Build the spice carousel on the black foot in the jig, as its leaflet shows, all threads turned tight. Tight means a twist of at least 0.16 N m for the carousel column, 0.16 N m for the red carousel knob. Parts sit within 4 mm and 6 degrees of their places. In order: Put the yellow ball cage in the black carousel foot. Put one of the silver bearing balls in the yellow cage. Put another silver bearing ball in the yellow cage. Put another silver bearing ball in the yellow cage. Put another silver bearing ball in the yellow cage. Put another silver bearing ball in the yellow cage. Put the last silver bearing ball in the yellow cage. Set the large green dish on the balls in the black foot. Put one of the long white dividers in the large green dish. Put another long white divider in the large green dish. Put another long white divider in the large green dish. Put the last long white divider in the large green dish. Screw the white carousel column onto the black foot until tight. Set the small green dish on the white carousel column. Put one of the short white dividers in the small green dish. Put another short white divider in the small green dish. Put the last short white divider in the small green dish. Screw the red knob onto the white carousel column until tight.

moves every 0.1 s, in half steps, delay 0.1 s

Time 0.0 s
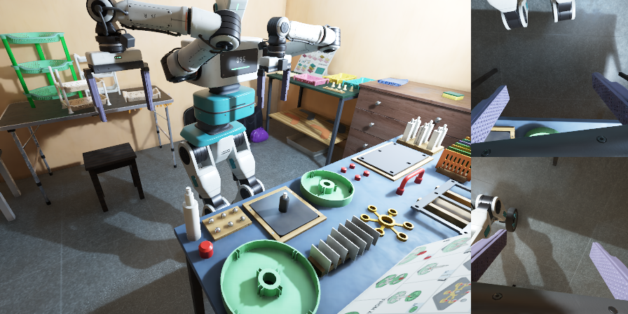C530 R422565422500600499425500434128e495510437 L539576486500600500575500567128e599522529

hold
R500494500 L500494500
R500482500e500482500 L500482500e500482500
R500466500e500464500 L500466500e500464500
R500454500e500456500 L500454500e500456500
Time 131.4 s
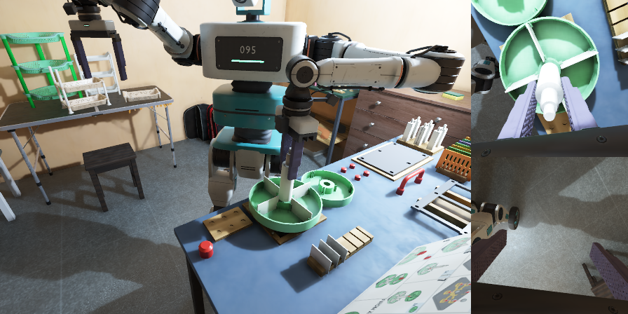C530 R390548465500600499402500521128e445494415 L538595388500600500528500404037e613528392

hold
hold
hold
hold
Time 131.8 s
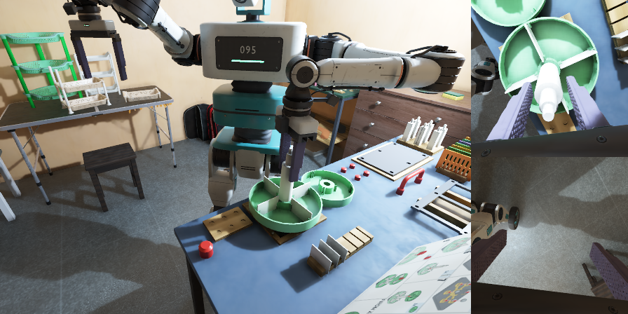C530 R390548465500600499402500521128e445494415 L538595388500600500526500403053e613528392

hold
L500482500
L500460500
L500432502
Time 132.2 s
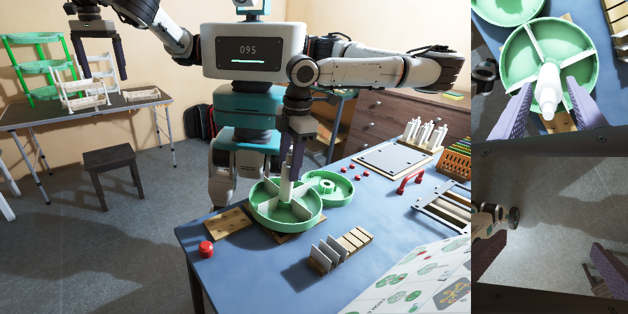C530 R390548465500600499402500521128e445494415 L538593388500600500525500403053e613527392

L500412502
L500404500
L500408500e492452501
L500428500
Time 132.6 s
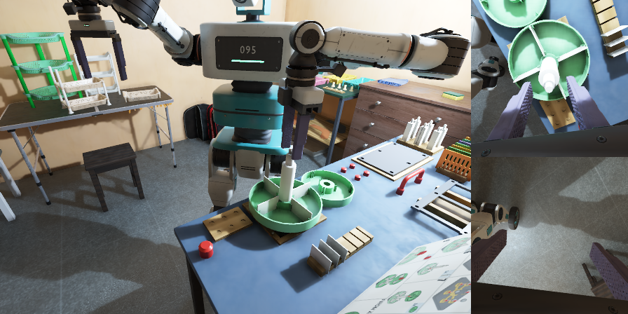C530 R390548465500600499402500521128e445494415 L538575388499600500525500403053e612519392

L500450500
L500476500
L500494500
hold
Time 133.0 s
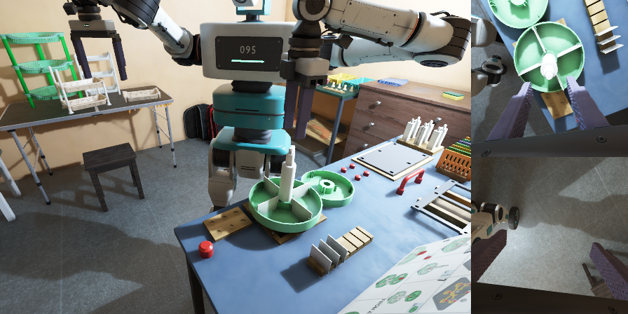C530 R390548465500600499402500521128e445494415 L538563388500600500525500403053e611513392

hold
B500500501
B500500509
B500500523
R502500498 L502500500 B500500539
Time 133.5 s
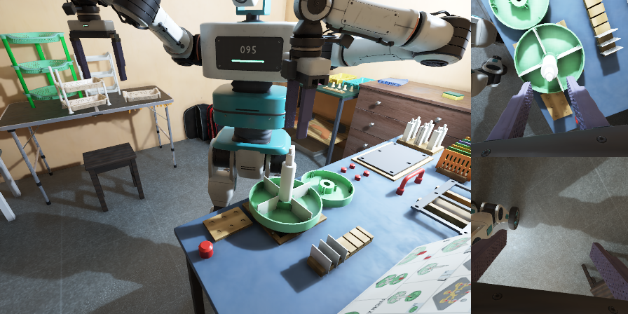C530 R390548462500600499402500519128e446493415 L539563389500600500527500404053e612513393

L504500500 B500500552
B500500561
R500498498 B500500567
B500500568
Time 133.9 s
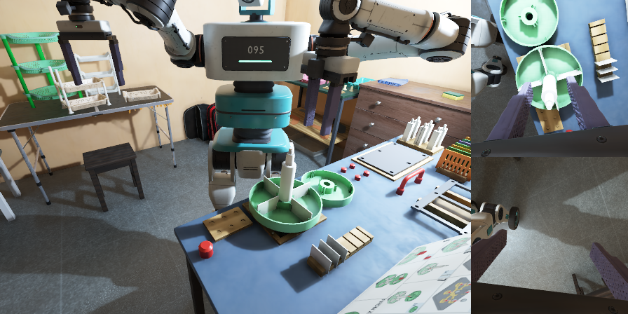C530 R396548441500600499400500503128e457494404 L555563393500600500543500410053e625513408

B500500565
B500500557
B500500546
B500500532
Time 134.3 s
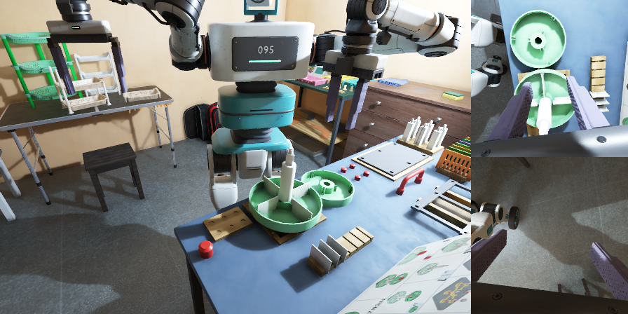C530 R407547419500600500401500484128e474494394 L572563402500600500559500419053e638513430

R498502502 B500500517
L498500500
R498500502
hold
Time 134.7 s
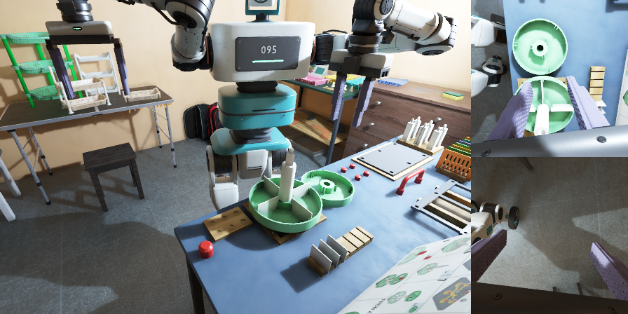C530 R409548414500600499402500479128e480494391 L576563404500600500563500422053e641513438

R500500500
hold
hold
L500502500500498500516
L502518504500488500500
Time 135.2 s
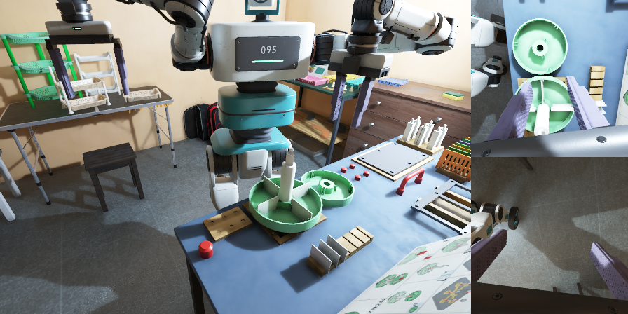C530 R409548414500600499402500479128e480494391 L575563404500600500563500422053e641513438

L503538510500474500500
L504562517500456500500
L506582521500442500500
L506594523500434500500
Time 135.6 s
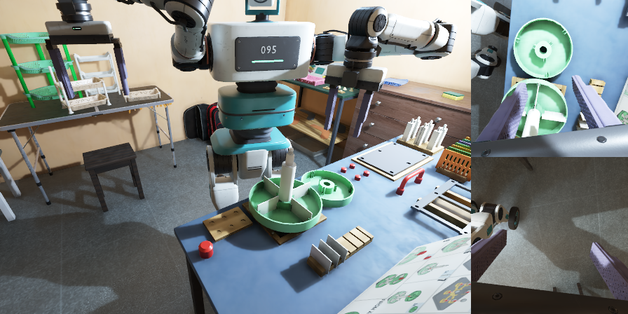C530 R409548414500600499402500479128e480494391 L576574407500600500581500441069e643516439

L506600525500430500500
Re500500500 L506600525500428500500e512538517
L506598525500428500500
L506594523500430500500
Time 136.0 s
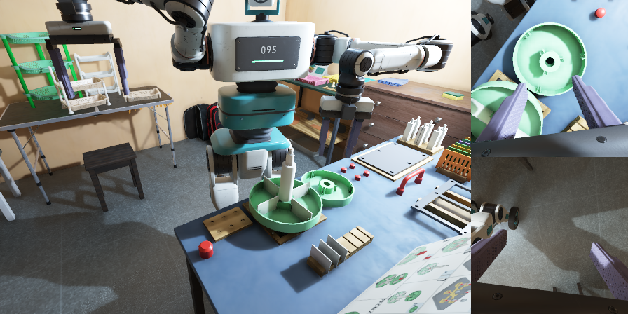C530 R409548414500600499402500479128e480494391 L578596412500600500600500491069e646526443

L506588523500436500500
L506570519498450502500
L503546512498466502500
L501522506500484500500
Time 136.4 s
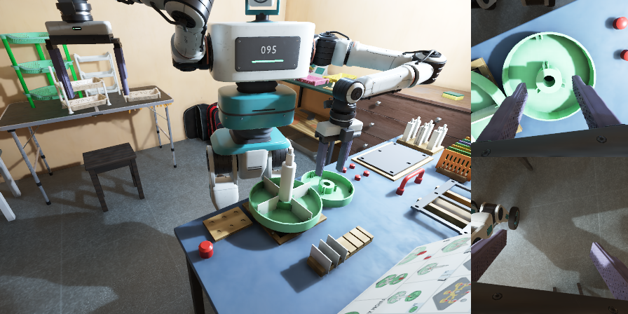C530 R409548414500600499402500479128e480494391 L579613417500600500594500533069e647535446

hold
L500500500500500500500
hold
L500502500
L498512498
L498526496
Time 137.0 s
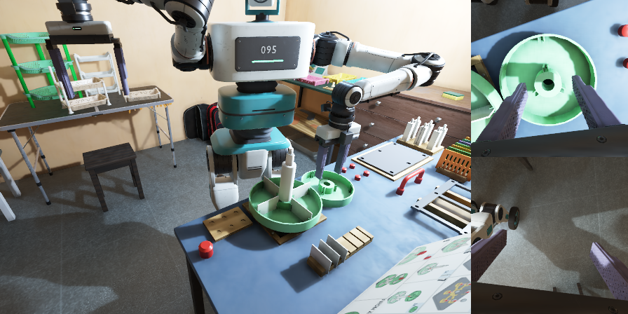C530 R409548414500600499402500479128e480494391 L579615417500600500593500537069e647537446

L498538496
L498544498500502500500
L498540498
L498530498
